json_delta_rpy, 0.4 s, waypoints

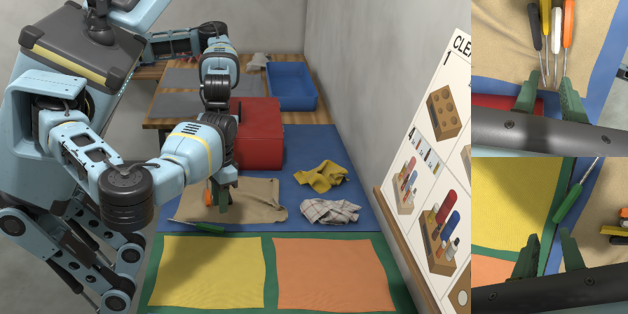R 431 -246 101, 1 -1 -100, -44 90 -1, 28. L 417 -21 118, -2 0 -100, -99 13 1, 28. Base. Camera 473 -1208 769, 0 87 -48, 100 0 0

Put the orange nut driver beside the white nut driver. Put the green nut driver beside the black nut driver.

{"right": {"position": {"x": -31.0, "y": 14.7, "z": -22.0}, "rotation": {"roll": 0.4, "pitch": 0.0, "yaw": -25.4}}, "left": {"position": {"x": -17.0, "y": -3.6, "z": -4.5}, "rotation": {"roll": 0.0, "pitch": -0.2, "yaw": 7.3}}, "base": {"forward": 0.1, "left": 0.1, "turn_left": 0.0}}
